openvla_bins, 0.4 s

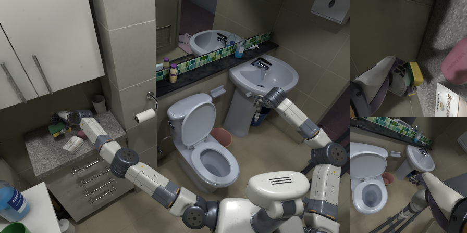R 424 -23 1146, -5 69 72, 23 -70 68, 96, tips 15 -12 123, 21 106 124, 4 106 125, -13 107 122, -28 104 102. L -606 57 1150, -68 66 33, 47 73 -49, 43, tips 15 -16 125, 21 -74 125, 4 -74 125, -12 -68 122, -28 -70 109. Camera 988, 5 -69 -72

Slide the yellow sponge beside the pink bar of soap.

128 128 128 128 128 128 255 128 128 128 128 128 128 128 128 128 128 128 128 128 128 128 134 129 129 128 131 130 74 128 128 128 128 128 128 128 128 128 128 128 128 128 128 128
